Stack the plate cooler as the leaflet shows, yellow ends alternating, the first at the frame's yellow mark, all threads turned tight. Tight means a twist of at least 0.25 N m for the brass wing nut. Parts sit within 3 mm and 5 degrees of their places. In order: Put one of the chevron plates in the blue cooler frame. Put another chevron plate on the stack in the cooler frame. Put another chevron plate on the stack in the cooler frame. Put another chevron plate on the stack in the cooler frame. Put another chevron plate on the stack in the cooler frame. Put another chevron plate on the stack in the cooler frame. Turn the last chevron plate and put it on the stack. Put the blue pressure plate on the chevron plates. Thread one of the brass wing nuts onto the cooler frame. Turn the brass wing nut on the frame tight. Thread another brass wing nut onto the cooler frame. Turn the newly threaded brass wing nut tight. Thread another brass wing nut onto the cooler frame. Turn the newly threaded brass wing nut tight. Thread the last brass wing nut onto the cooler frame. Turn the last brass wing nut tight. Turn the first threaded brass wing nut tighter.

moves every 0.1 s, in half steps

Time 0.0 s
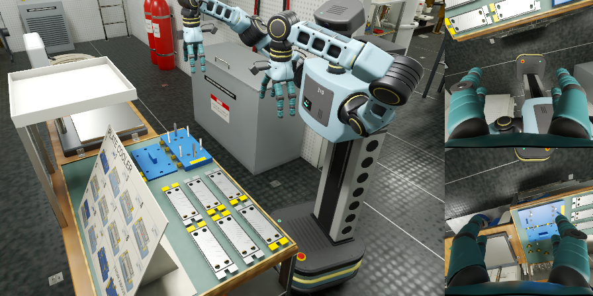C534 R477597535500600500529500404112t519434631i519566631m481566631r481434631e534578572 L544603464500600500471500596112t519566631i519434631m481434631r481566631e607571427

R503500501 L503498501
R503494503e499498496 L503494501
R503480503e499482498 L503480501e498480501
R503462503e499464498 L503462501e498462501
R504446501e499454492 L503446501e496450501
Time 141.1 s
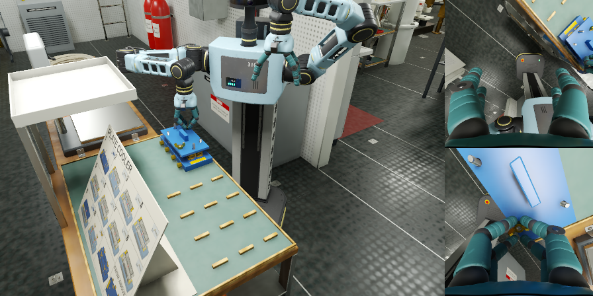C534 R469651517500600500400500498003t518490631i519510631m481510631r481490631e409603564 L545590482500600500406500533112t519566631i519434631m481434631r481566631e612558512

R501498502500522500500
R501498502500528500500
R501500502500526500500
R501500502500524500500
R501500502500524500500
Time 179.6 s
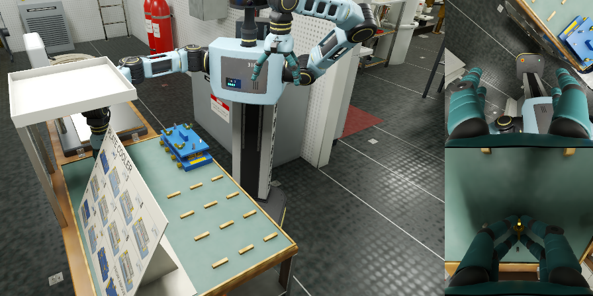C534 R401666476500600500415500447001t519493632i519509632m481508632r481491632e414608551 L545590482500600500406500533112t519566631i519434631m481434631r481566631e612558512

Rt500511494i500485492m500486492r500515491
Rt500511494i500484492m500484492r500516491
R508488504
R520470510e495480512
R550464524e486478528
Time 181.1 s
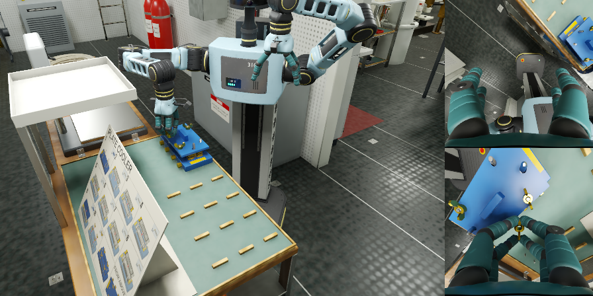C534 R458641490499600499484499401000t519494631i519509631m481507630r481493631e414598554 L545590482500600500406500533112t519566631i519434631m481434631r481566631e612558512

R637472514502392499500
R621504517502416499500
R596522517501448497500
R568526514501474497500
R545522510
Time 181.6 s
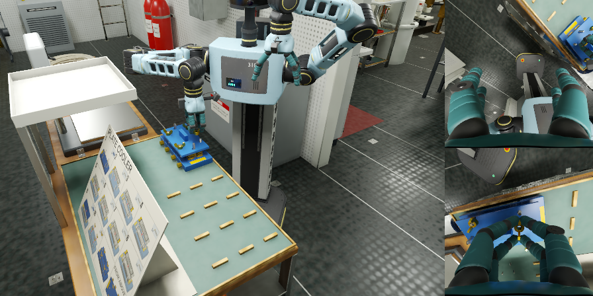C534 R480642493499600500531500405000t519494631i519509631m481507630r481493631e422597543 L545590482500600500406500533112t519566631i519434631m481434631r481566631e612558512

R528514508
hold
hold
hold
hold
R499506503500478500500
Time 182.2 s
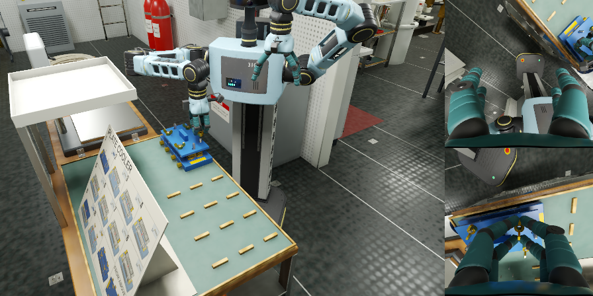C534 R482644493500600500531500405000t519494631i519509631m481507630r481493631e424597541 L545590482500600500406500533112t519566631i519434631m481434631r481566631e612558512

R498512501500456500500
R498514501500446500500e498506501
R499514503500450500500
R499512503500466500500
R501514502t500509496i500484492
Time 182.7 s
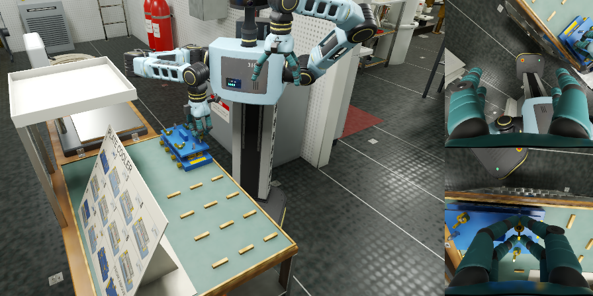C534 R482647493500600500560501420000t519494631i519509631m481507630r481493631e423599541 L545590482500600500406500533112t519566631i519434631m481434631r481566631e612558512

R501514502
R501514502
R501510502
R501506502
R501504502
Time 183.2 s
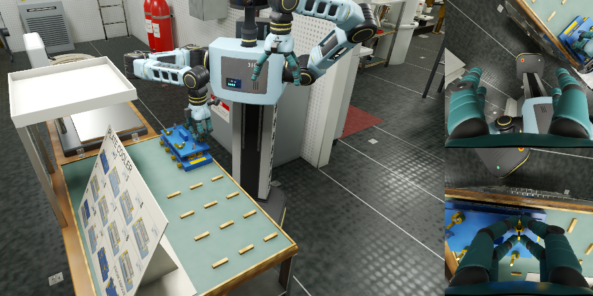C534 R482649493500600500561501421000t519494631i519509631m481507630r481493631e423600541 L545590482500600500406500533112t519566631i519434631m481434631r481566631e612558512

hold
hold
R501500504498548501500
R499500504498598501500
R499500504498634501500
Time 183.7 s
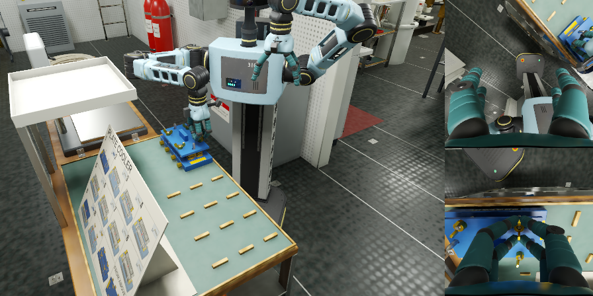C534 R482650493500600500541500409000t519494631i519508630m481507631r481493631e423600541 L545590482500600500406500533112t519566631i519434631m481434631r481566631e612558512

R501500504498644501500e501486502
R501500504500646500500
R501500504499646498500
R503500503497646499500
R503500503498646501500
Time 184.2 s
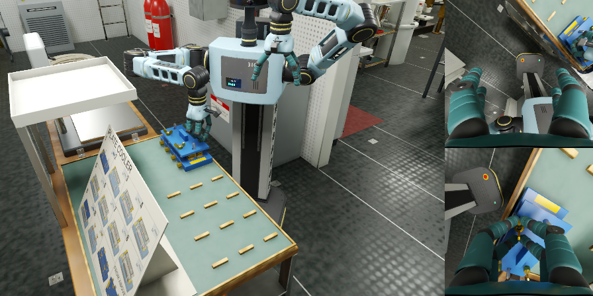C534 R482650494500600500440500420000t519494631i519508630m481507631r481493631e423598542 L545590482500600500406500533112t519566631i519434631m481434631r481566631e612558512

R503500503500646500500e504482501
R503500501500640500500
R503500501500600500500
hold
hold
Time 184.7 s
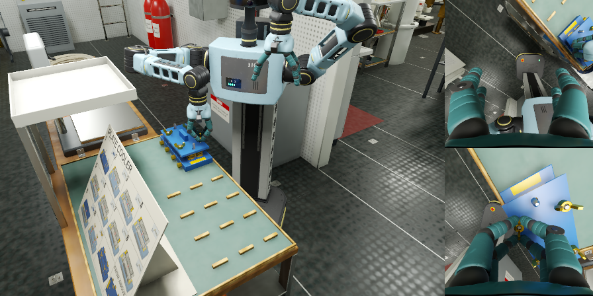C534 R483650494500600500400500492000t519494631i519508630m481507631r481493631e423595542 L545590482500600500406500533112t519566631i519434631m481434631r481566631e612558512

hold
hold
R501498502500498500500t500507497i500488495m500488495r500511495
R501496502500494500500t500502499i500496498m500496498r500504498
Rt500499500i500501500m500501500r500499500
R501492502t500497500i500503500m500503500r500497500
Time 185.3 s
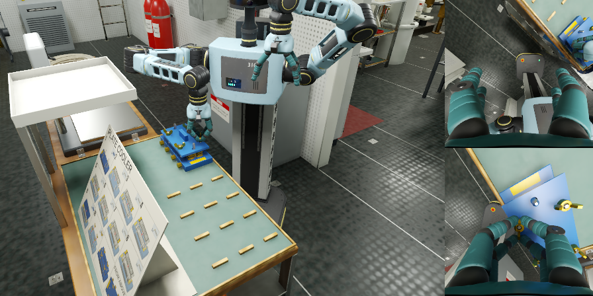C534 R483650494500600500400500493001t519493631i519510631m481508631r481491631e423595542 L545590482500600500406500533112t519566631i519434631m481434631r481566631e612558512

R501476502500496500500
R501464502500494500500
R501468504
Rt500498500i500499500
Rm500501500
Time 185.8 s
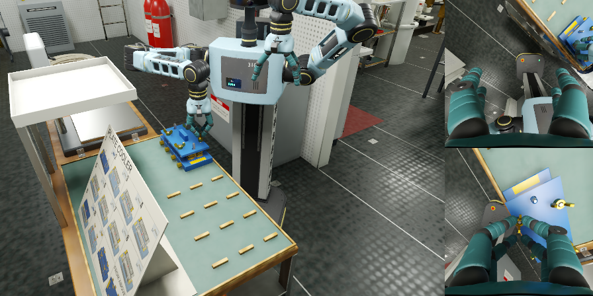C534 R483644494500600499401500490005t519490631i519512631m481511631r481489631e424593542 L545590482500600500406500533112t519566631i519434631m481434631r481566631e612558512

hold
Ri500500501r500499500
Ri500501500
hold
hold
R499498503
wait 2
R503496497479526500500t500502499i500498499m500497499r500503499
R508494493461554502500t500506498i500491497m500491497r500509497
